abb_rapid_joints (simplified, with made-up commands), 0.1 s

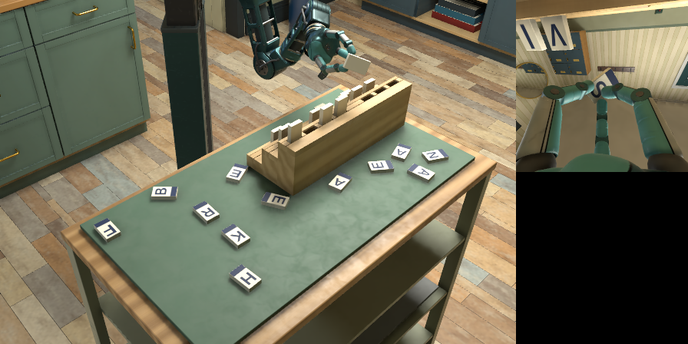R joints 40 10 140 -50 -88 -37, 347 -393 1100, 52 -85 7, 69 47 55, 20, tips 0 -23 153, 7 4 147, -20 12 153. Torso joints 610. Base. Camera 135 -1668 1776, -1 78 -63, 100 1 0
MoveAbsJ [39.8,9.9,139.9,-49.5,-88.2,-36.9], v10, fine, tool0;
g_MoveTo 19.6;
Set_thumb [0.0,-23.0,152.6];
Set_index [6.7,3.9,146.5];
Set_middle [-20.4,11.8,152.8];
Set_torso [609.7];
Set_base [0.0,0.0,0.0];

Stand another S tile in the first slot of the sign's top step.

MoveAbsJ [35.7,11.1,139.6,-53.2,-85.8,-52.6], v200, fine, tool0;
g_MoveTo 4.9;
Set_thumb [0.0,-10.9,147.5];
Set_index [6.8,3.6,146.6];
Set_middle [-5.4,2.8,144.9];
